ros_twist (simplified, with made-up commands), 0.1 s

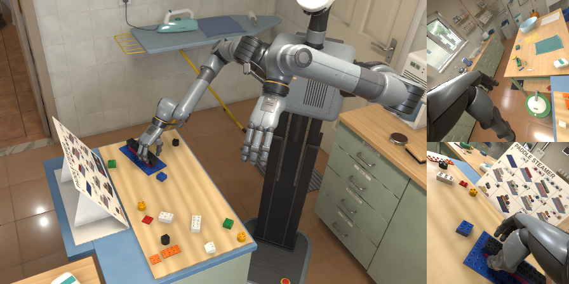R 248 -538 64, 4 2 -100, 90 -43 2, 44, tips 17 15 123, 26 75 124, 6 75 124, -13 42 59. L 592 -44 539, 0 0 -100, -100 0 0, 96, tips 17 13 122, 29 -106 123, 6 -107 125, -18 -107 121. Camera 1415 114 1191, -75 -25 -62, -35 94 5

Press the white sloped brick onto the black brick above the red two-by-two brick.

right_twist: {linear: {x: 0.032, y: 0.040, z: 0.059}, angular: {x: 0.00, y: -0.01, z: 0.13}}
right_gripper: {position: 0.053}
right_thumb: {thumb_x: -0.001, thumb_y: 0.006, thumb_z: 0.011}
right_index: {index_x: 0.000, index_y: 0.000, index_z: 0.000}
right_middle: {middle_x: 0.000, middle_y: 0.004, middle_z: 0.010}
right_ring: {ring_x: 0.001, ring_y: -0.005, ring_z: 0.019}
left_twist: {linear: {x: 0.000, y: 0.001, z: 0.000}, angular: {x: 0.00, y: 0.00, z: 0.00}}
left_gripper: {position: 0.096}
left_thumb: {thumb_x: 0.000, thumb_y: 0.000, thumb_z: 0.000}
left_index: {index_x: 0.000, index_y: 0.000, index_z: 0.000}
left_middle: {middle_x: 0.000, middle_y: 0.000, middle_z: 0.000}
left_ring: {ring_x: 0.000, ring_y: 0.000, ring_z: 0.000}
